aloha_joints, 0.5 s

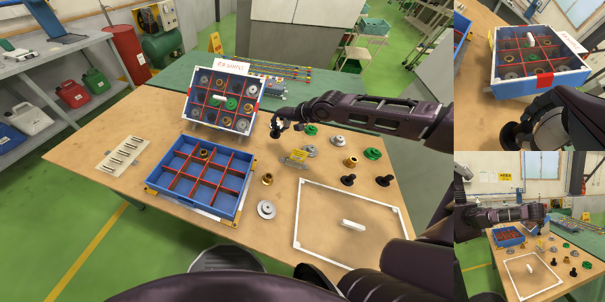R joints 107 57 -121 101 86 -30 14, 553 -197 122, 9 5 -99, 83 54 11, 13, tips 13 26 104, 20 52 105, 5 52 105, -9 35 48, -18 34 43. Torso joints 633. Base. Head 0 52. Camera 126 -3 527, 62 0 -79, 0 -100 0
[1.875, 0.996, -2.117, 1.766, 1.494, -0.518, 0.252, 0.16, 0.013, 0.026, 0.104, 0.020, 0.052, 0.105, 0.005, 0.052, 0.105, -0.009, 0.035, 0.048, -0.018, 0.034, 0.043, 0.633, 0.000, 0.000, 0.000, 0.000, 0.907]

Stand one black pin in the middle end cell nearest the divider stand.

[1.785, 0.803, -1.979, 2.068, 0.917, -0.772, 1.053, 0.00, 0.014, 0.039, 0.100, 0.019, 0.046, 0.103, 0.004, 0.044, 0.102, -0.009, 0.035, 0.047, -0.018, 0.034, 0.043, 0.633, 0.000, 0.000, 0.000, 0.000, 0.905]
